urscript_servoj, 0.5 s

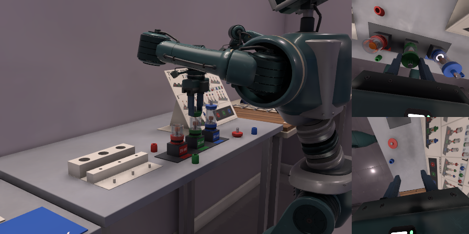R joints 92 65 -73 107 -83 108 133, 420 -320 217, 0 0 -100, 100 1 -1, 54. L joints 101 16 -97 100 -81 84 -97, 406 3 139, 0 0 -100, 1 -100 0, 43. Torso joints 405. Base. Camera -305 1053 406, 59 -78 -22, -79 -61 0
servoj([1.6073, 1.1266, -1.2768, 1.8628, -1.4568, 1.8846, 2.3217]) # right
rq_move(130) # right
servoj([1.7556, 0.2829, -1.6931, 1.7467, -1.4105, 1.4725, -1.6883]) # left
rq_move(154) # left
set_torso([0.405])
set_base([0.000, 0.000, 0.0000])

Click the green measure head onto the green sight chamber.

servoj([1.6079, 1.1247, -1.2769, 1.8601, -1.4568, 1.8856, 2.3209]) # right
servoj([1.7400, 0.2827, -1.7142, 1.7502, -1.4293, 1.4488, -1.6863]) # left
rq_move(177) # left
